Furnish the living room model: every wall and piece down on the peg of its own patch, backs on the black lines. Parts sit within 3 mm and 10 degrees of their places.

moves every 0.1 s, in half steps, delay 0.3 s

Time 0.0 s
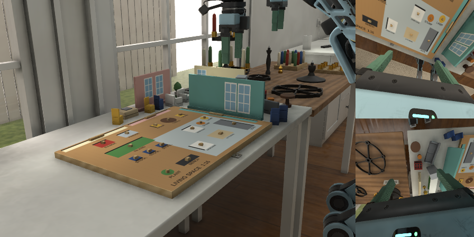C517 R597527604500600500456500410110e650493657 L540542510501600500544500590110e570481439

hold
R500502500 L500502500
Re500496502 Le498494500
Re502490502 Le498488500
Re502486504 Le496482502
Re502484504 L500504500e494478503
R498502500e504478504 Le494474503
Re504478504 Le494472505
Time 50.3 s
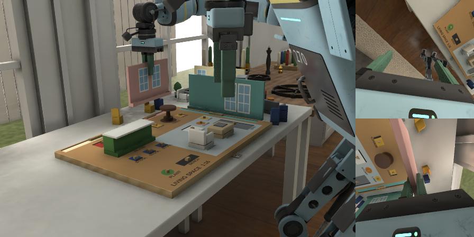C517 R473563570501600501419500559010e539501611 L519537399501600499502501600110e581479354

R500512476
R499504490
R500500498
hold
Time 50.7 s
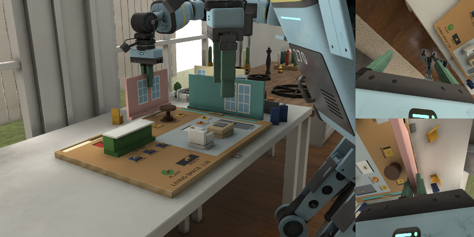C517 R473570559500600501419500559010e533503605 L519537399501600499502501600110e581479354

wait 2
R500500500
R500502500
R500506500
R500510500
R500512500
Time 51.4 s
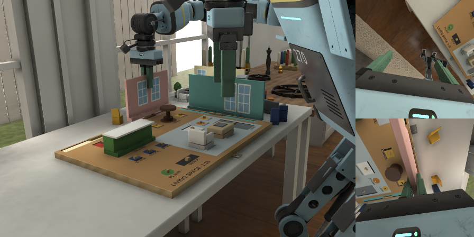C517 R473571558500600501419500559010e533504604 L519537399501600499502501600110e581479354

R500512500
R500510500
R500506500
hold
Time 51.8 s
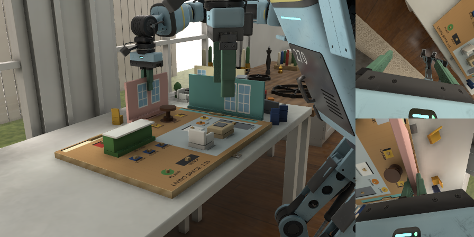C517 R473573558500600501419500559010e533505604 L519537399501600499502501600110e581479354

hold
R500502500500500500522
hold
hold
hold
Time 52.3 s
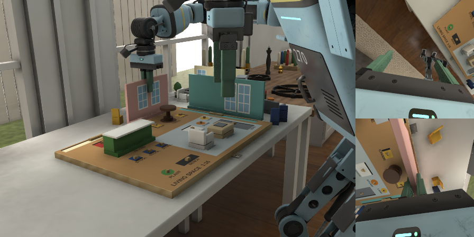C517 R473574558500600501419500559010e533505604 L519537399501600499502501600110e581479354

hold
hold
R502484500
R502464502
R501440506
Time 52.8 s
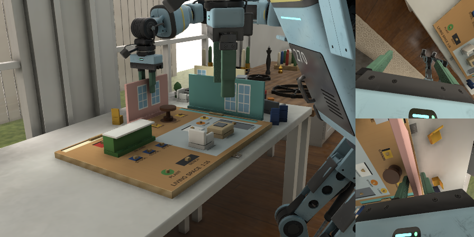C517 R473574558500600501419500559032e533505604 L519537399501600499502501600110e581479354

R501424512
R504418524
R510428539500498500510
R512460565
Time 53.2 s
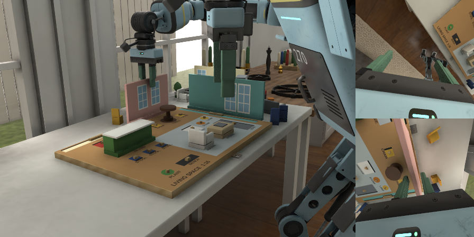C517 R473567558500600501419500559032e533503604 L519537399501600499502501600110e581479354

R516498587e540500544 Le500500502
R517524595e543508546
R515536589500498500500
R511554575
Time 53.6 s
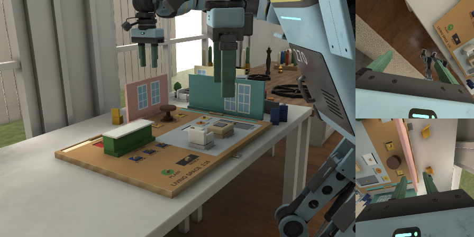C517 R474553567500600500419500559042e538497610 L519537399500600499502501600110e581479354

R510574561
R509584553
R509582549500498500500
R508574539
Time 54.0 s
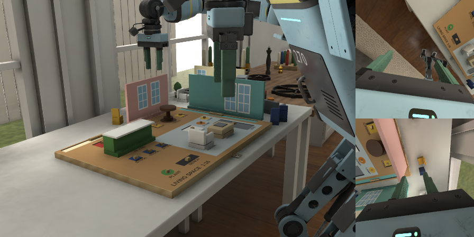C517 R478561586500600500418500558042e547501619 L519537399500600499502501600110e581479354

R505560532
R502540520
R503524510
R502510504
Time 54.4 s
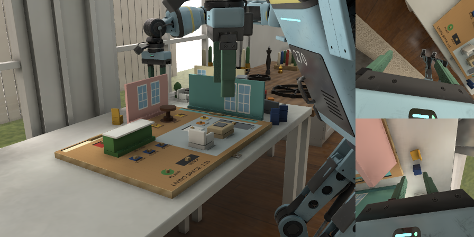C517 R480578596500600500418500557042e550508622 L519537399501600499502501600110e581479354

R500502502
hold
hold
R498510498
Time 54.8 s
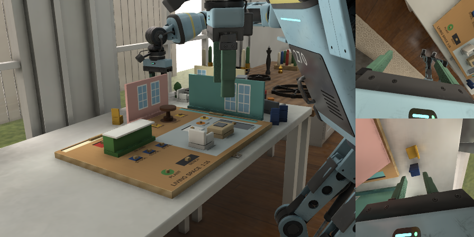C517 R480584599500600500418500557042e551511623 L519537399501600499502501600110e581479354

R498522498502500498500e491500493
R500538500
R500546498500500500500
R500548500
R498538500
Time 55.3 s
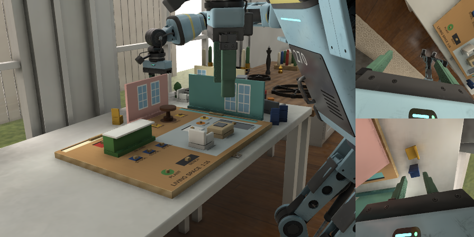C517 R480586599501600501418500557042e550511622 L519537399501600499502501600110e581479354

R500528500
R500516500
R500506500
hold
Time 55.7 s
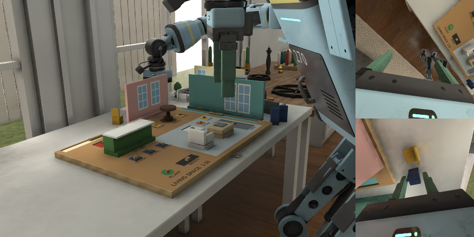C517 R480596599501600501418500557042e548515621 L519537399501600499502501600110e581479354

R500500500500500500479
R500500500
hold
hold
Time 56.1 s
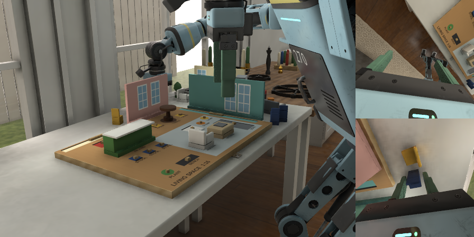C517 R480598599501600501418500557042e548516620 L519537399501600499502501600110e581479354

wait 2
R500484498500500500490
R500464496
R499438494500498500500
R503418490500494500500
